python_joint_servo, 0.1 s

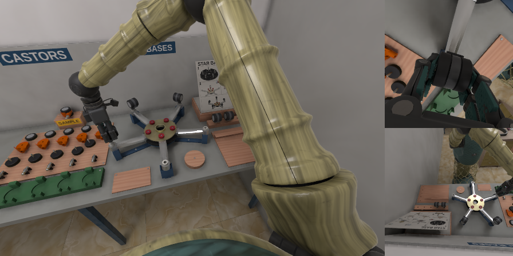R joints 129 4 45 93 -43 -57 -42, 727 101 152, -2 -1 -100, -99 -15 2, 44. Torso joints 577. Base. Head -24 42. Camera 127 -34 625, 68 -30 -66, -40 -91 0
arm.servo_j([2.258, 0.076, 0.782, 1.631, -0.750, -1.001, -0.725])
arm.gripper.move(0.044)
torso.move(0.577)
base.move(0.000, 0.000, 0.000)
head.move(-0.417, 0.725)

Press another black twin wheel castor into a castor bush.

arm.servo_j([2.241, 0.065, 0.767, 1.634, -0.760, -0.977, -0.719])
arm.gripper.move(0.025)
head.move(-0.415, 0.725)
